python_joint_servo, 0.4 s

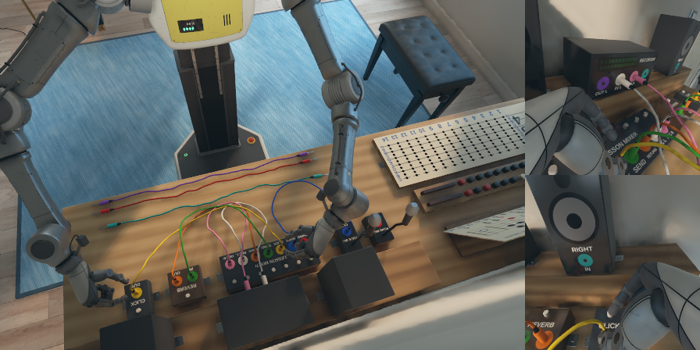R joints 46 61 -86 63 7 16 129, 719 -401 117, 8 63 -77, 98 -20 -6, 14, tips 15 29 134, 16 72 135, 7 47 80, -11 43 71. L joints 42 27 -36 63 89 -50 2, 723 88 116, -30 -64 -71, -92 40 2, 15, tips 15 -29 134, 16 -72 136, 7 -47 80, -11 -43 71. Torso joints 854. Base. Camera 947 -97 1074, -44 16 -88, 28 96 4
right.servo_j([0.801, 1.072, -1.508, 1.098, 0.125, 0.271, 2.251])
right.gripper.move(0.014)
right.move_thumb(0.015, 0.029, 0.134)
right.move_index(0.016, 0.072, 0.135)
right.move_middle(0.007, 0.047, 0.080)
right.move_ring(-0.011, 0.043, 0.071)
left.servo_j([0.740, 0.469, -0.631, 1.106, 1.556, -0.867, 0.032])
left.gripper.move(0.015)
left.move_thumb(0.015, -0.029, 0.134)
left.move_index(0.016, -0.072, 0.136)
left.move_middle(0.007, -0.047, 0.080)
left.move_ring(-0.011, -0.043, 0.071)
torso.move(0.854)
base.move(0.000, 0.000, 0.000)

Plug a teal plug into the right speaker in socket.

right.servo_j([1.084, 1.311, -1.849, 1.505, -0.038, -0.034, 2.383])
right.gripper.move(0.013)
right.move_middle(0.007, 0.046, 0.079)
left.servo_j([0.690, 0.671, -0.786, 1.632, 1.062, -0.914, 0.613])
left.gripper.move(0.014)
left.move_index(0.016, -0.071, 0.136)
left.move_middle(0.007, -0.047, 0.079)
left.move_ring(-0.011, -0.043, 0.070)
